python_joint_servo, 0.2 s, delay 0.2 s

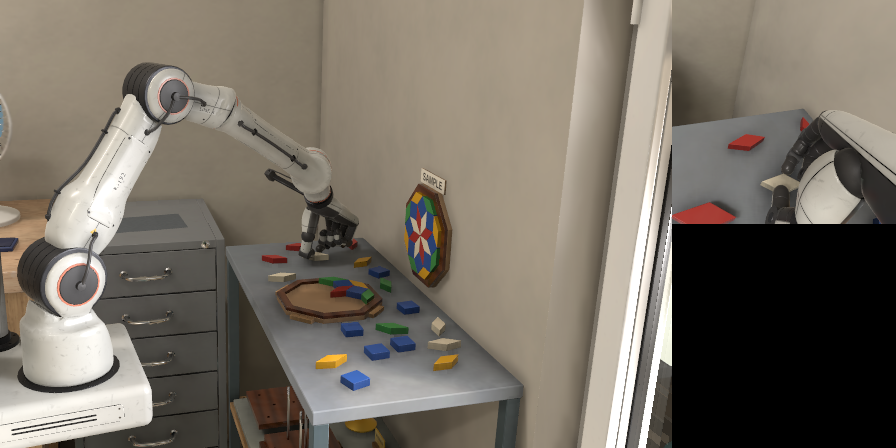R joints -20 28 95 32 32 -49, 665 330 10, -11 17 -98, 83 55 1, 8, tips 25 44 154, 25 84 156, 9 62 101, -14 57 90, -30 56 81. Torso joints 413. Base. Camera -21 -1311 618, 39 87 -28, 92 -40 3
arm.servo_j([-0.349, 0.481, 1.657, 0.556, 0.564, -0.853])
arm.gripper.move(0.008)
arm.move_thumb(0.025, 0.044, 0.154)
arm.move_index(0.025, 0.084, 0.156)
arm.move_middle(0.009, 0.062, 0.101)
arm.move_ring(-0.014, 0.057, 0.090)
arm.move_little(-0.030, 0.056, 0.081)
torso.move(0.413)
base.move(0.000, 0.000, 0.000)

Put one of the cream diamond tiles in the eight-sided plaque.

arm.servo_j([-0.303, 0.405, 1.683, 0.510, 0.638, -0.870])
arm.gripper.move(0.000)
arm.move_thumb(0.025, 0.050, 0.152)
arm.move_index(0.026, 0.079, 0.155)
arm.move_middle(0.009, 0.062, 0.094)
arm.move_ring(-0.014, 0.058, 0.084)
arm.move_little(-0.030, 0.058, 0.076)
